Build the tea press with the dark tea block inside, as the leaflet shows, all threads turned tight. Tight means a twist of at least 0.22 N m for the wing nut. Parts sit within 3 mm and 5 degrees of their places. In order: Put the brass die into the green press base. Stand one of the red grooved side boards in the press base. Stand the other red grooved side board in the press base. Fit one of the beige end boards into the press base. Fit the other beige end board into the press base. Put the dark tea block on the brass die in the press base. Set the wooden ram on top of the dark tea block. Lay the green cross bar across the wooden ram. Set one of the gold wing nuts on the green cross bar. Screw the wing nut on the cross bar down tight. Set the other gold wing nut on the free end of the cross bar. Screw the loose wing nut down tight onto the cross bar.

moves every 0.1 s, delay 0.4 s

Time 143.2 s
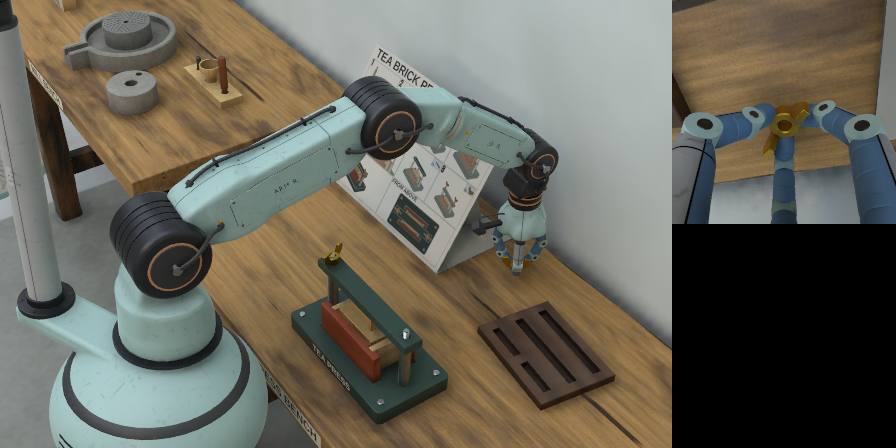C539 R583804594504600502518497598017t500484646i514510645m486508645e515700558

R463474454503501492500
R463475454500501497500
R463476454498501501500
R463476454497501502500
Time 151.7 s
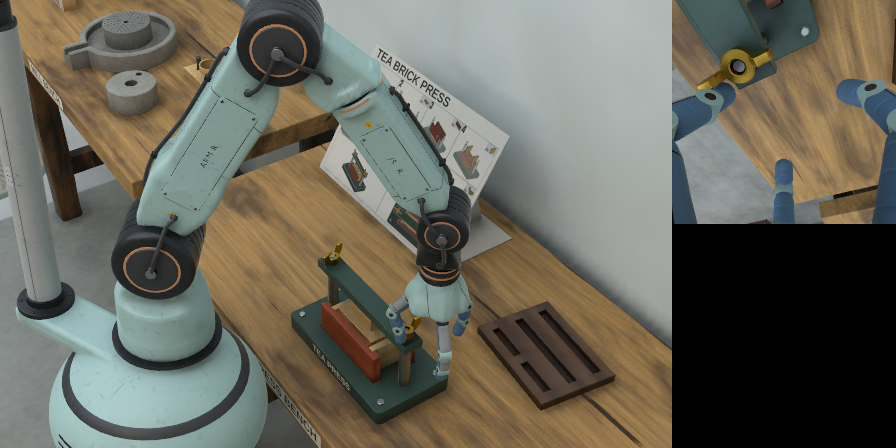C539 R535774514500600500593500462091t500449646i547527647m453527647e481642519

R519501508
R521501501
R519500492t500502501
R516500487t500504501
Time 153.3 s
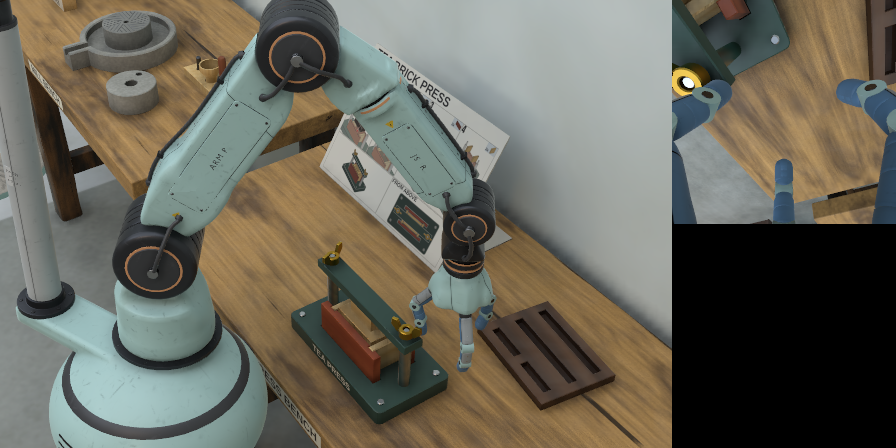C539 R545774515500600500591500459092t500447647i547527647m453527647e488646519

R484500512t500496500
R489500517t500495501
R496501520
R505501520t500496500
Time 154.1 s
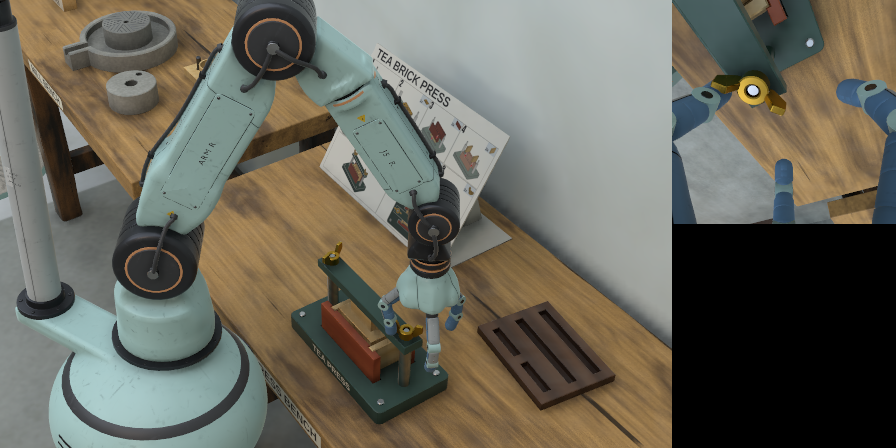C539 R534774518500600499591500458093t500445647i547527647m453527647e481643522

R518501489
R512500483t500504501
R505500480t500505501
R497500480t500506500
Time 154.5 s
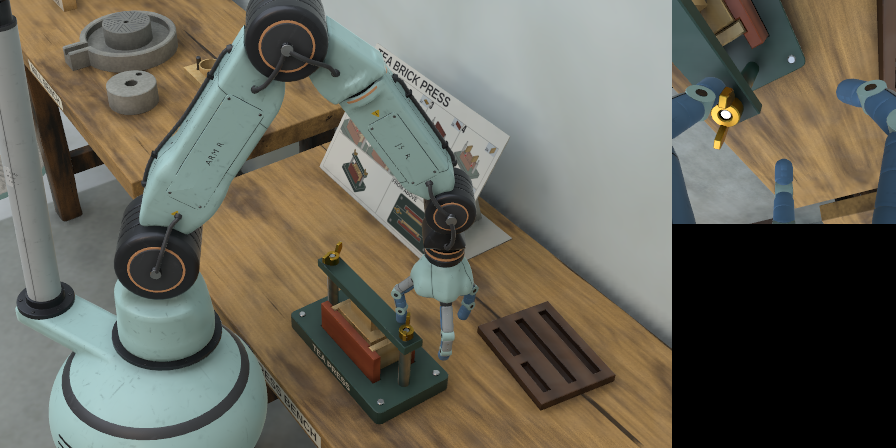C539 R541774522500600499591500458096t500441646i547527647m453527647e486645522

R490500482t500505500
R484500488500499500500
R480500494
R479501502t500499500
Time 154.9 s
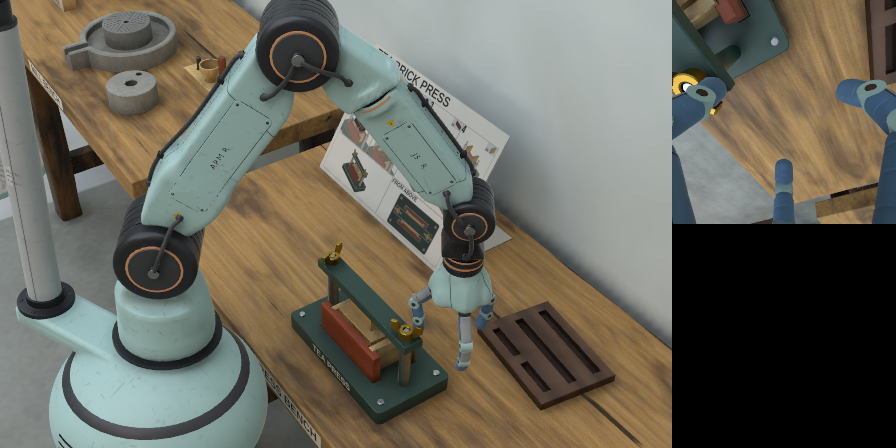C539 R545774514500600500591500458094t500444647i547527647m453527647e488646519

R481500509t500497500
R487500514
R492500516t500496500
R498501515t500496499
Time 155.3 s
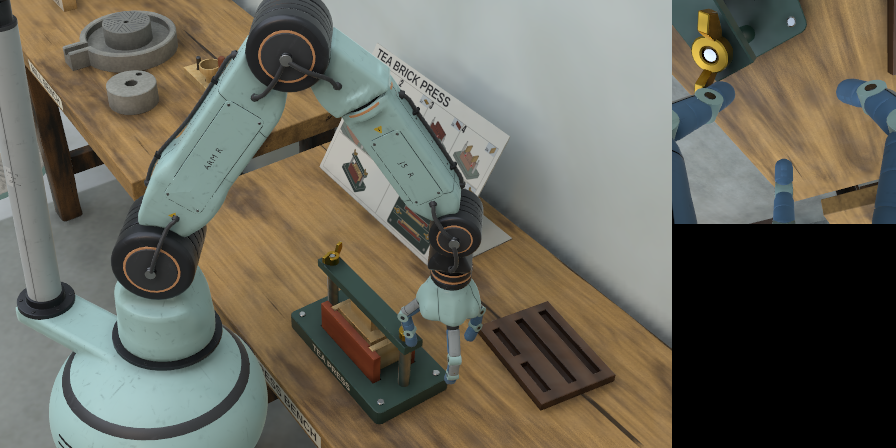C539 R538774510500600500591500458091t500449647i547527647m453527647e483643518

R501501512500503500500t500496499
R500500503500519500500t500496499
R497500495500535500500t500496500
R495500492500538500500
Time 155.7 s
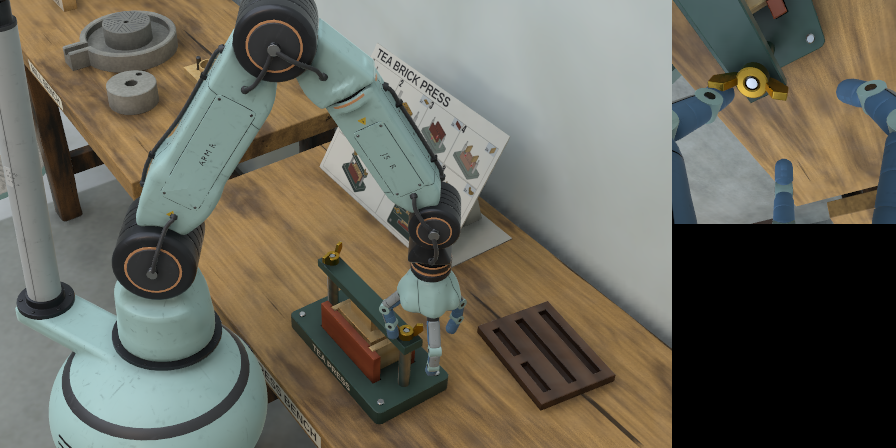C539 R533774516500600500591500458092t500447647i547527647m453527647e481642520

R495499493500534499500
R496499496500529499500
R497500498500526500500
R499500499500523500500t500500501
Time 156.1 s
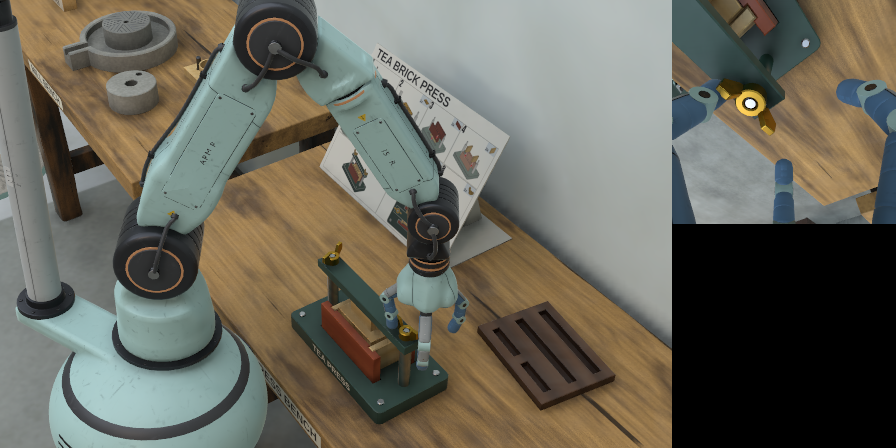C539 R532775516500600500572500431094t500444646i547527647m453527647e481642520

R500500499499520499500
R501500500499518499500t500501500
R502500500500515500500
R505500500500510500500
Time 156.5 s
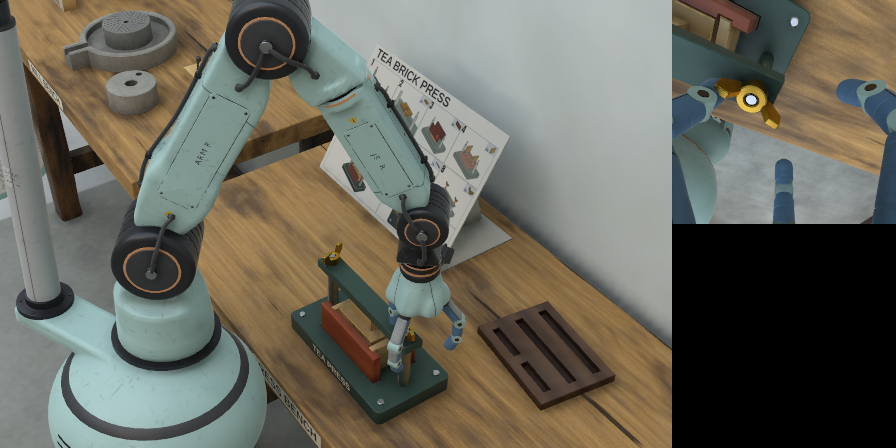C539 R529774514500600500539500408094t500443646i547527647m453527647e479641519

hold
Rt500501500
hold
hold
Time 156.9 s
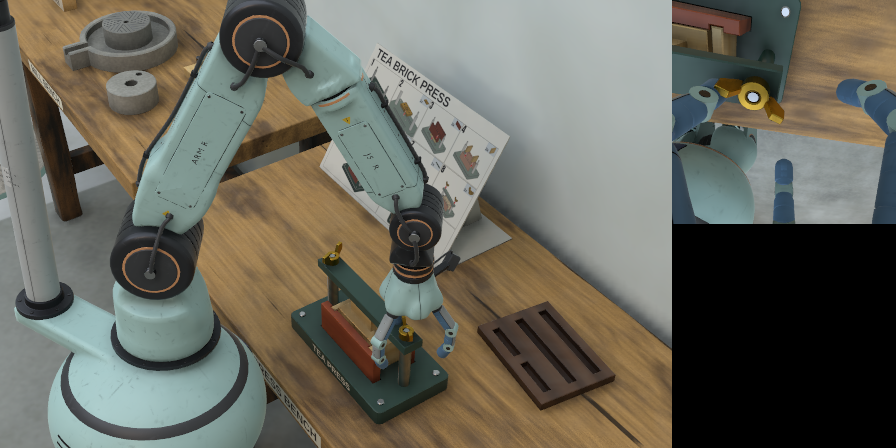C539 R527774514499600500520500402094t500444647i547527647m453527647e478641519

Rt500502500
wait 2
R505499500500497498500
R503497500499492498500
R501491500499495499500
R501484500t500502500
R503474500500500500500
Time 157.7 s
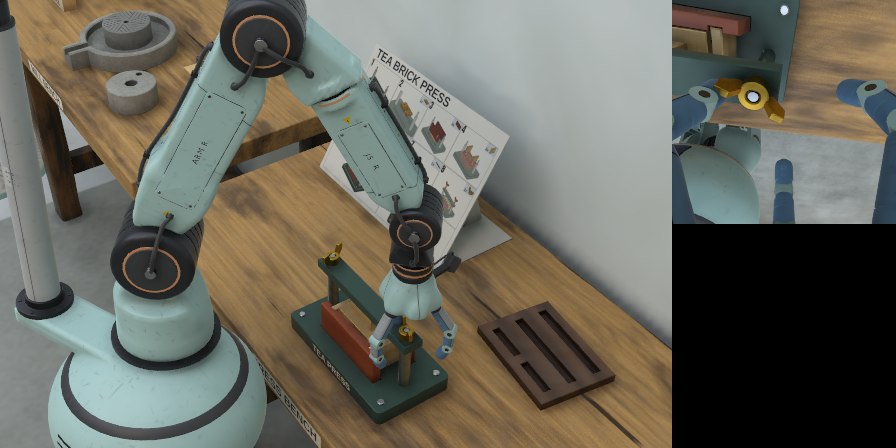C539 R527774514499600500520500402094t500444646i547527647m453527647e478640519

R507465500500499499500
R509456500500497494500t500499500
R510453500500495489500
R506464500500496482500
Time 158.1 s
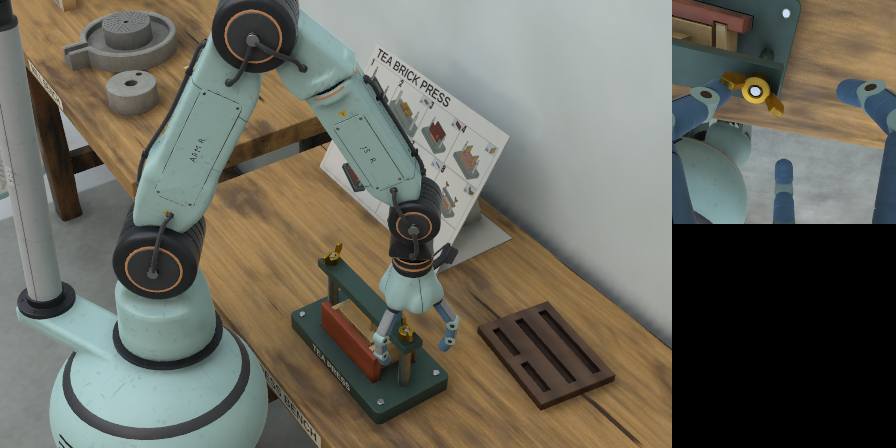C539 R527769514501600499527499404093t500446646i547527647m453527647e472638520

R503477500501498477500
R502485500500499481500
R502488500500500488500
R502493501500500494500
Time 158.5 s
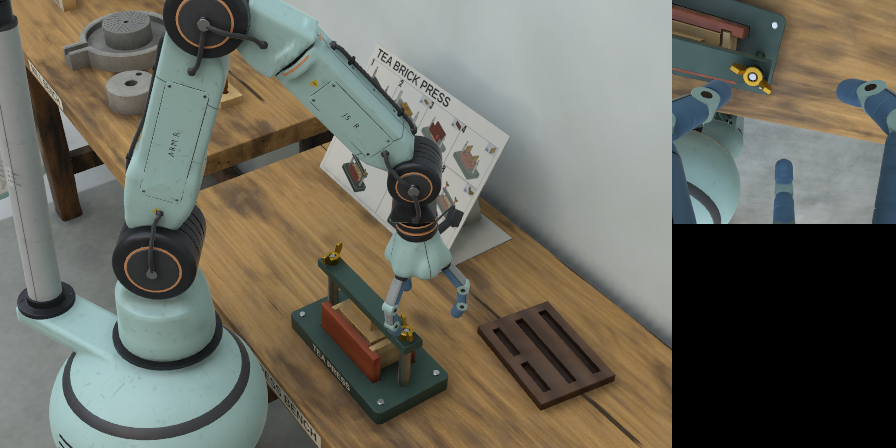C539 R531752514510599499531496405093t500446646i547527647m453527647e459633520

hold
hold
hold
hold
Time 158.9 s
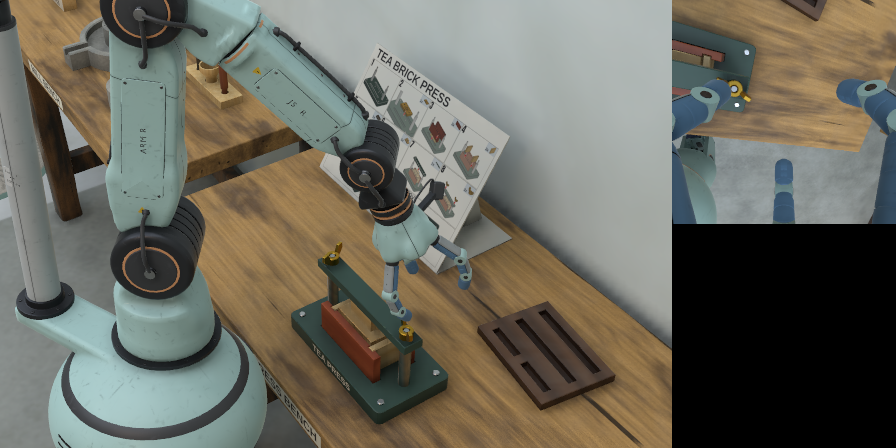C539 R533743514538593500531487406093t500445646i547527647m453527647e442631521

hold
hold
hold
hold
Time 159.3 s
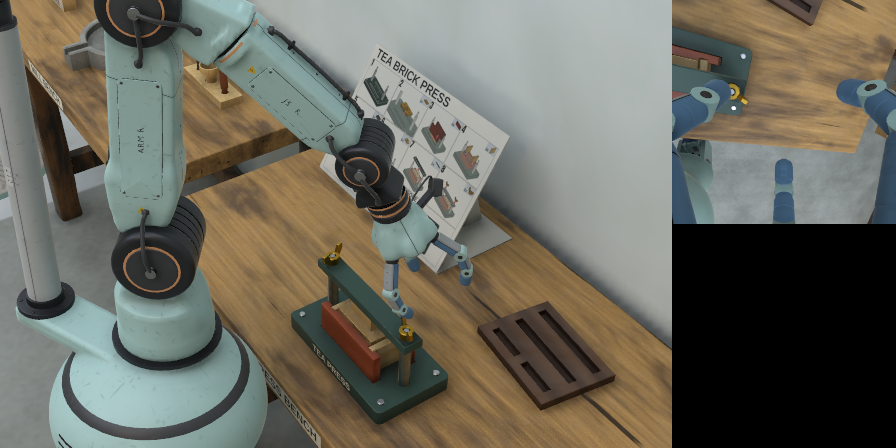C539 R533743514538592499531487406093t500445646i547527647m453527647e442631521

hold
hold
hold
hold
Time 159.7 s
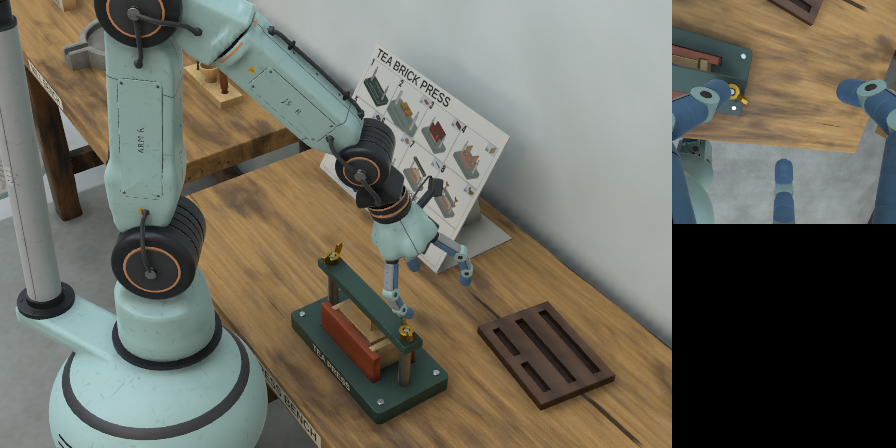C539 R533743514538592499531487406093t500445646i547527647m453527647e442631521

done
